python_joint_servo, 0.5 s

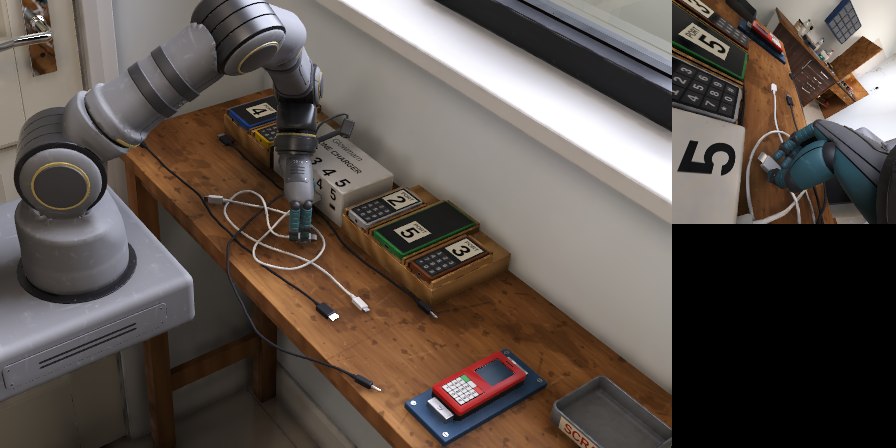R joints 25 49 44 105 127 -83 -7, 400 -13 818, 0 0 -100, -60 -80 0, 10, tips 12 27 105, 18 51 105, 3 48 103. Torso joints 530. Base. Camera -267 -941 1689, 50 63 -60, 81 -59 5
arm.servo_j([0.442, 0.862, 0.773, 1.826, 2.220, -1.450, -0.118])
arm.gripper.move(0.010)
arm.move_thumb(0.012, 0.027, 0.105)
arm.move_index(0.018, 0.051, 0.105)
arm.move_middle(0.003, 0.048, 0.103)
torso.move(0.530)
base.move(0.000, 0.000, 0.000)

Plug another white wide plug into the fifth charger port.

arm.servo_j([0.432, 0.880, 0.763, 1.822, 2.210, -1.437, -0.110])
arm.gripper.move(0.022)
arm.move_thumb(0.013, 0.027, 0.105)
arm.move_index(0.018, 0.052, 0.106)
arm.move_middle(0.003, 0.071, 0.112)
torso.move(0.529)
